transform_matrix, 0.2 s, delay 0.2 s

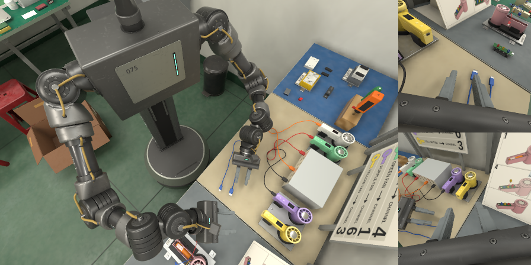R 630 -32 220, 45 67 -59, 83 -55 1, 43. L 534 122 61, 58 -57 -58, -71 -70 -1, 31. Base. Camera 593 -111 894, -39 22 -89, 54 84 -2
right matrix: 0.322 0.834 0.449 0.630 0.494 -0.552 0.672 -0.032 0.808 0.005 -0.589 0.220; gripper: 0.043
left matrix: 0.402 -0.711 0.577 0.534 -0.419 -0.703 -0.574 0.122 0.814 -0.011 -0.581 0.061; gripper: 0.031
base: 0.000 0.000 0.000

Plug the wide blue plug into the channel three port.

right matrix: 0.322 0.834 0.448 0.631 0.494 -0.552 0.672 -0.032 0.808 0.005 -0.589 0.220
left matrix: 0.341 -0.808 0.481 0.523 -0.469 -0.589 -0.658 0.099 0.815 -0.001 -0.580 0.050; gripper: 0.034
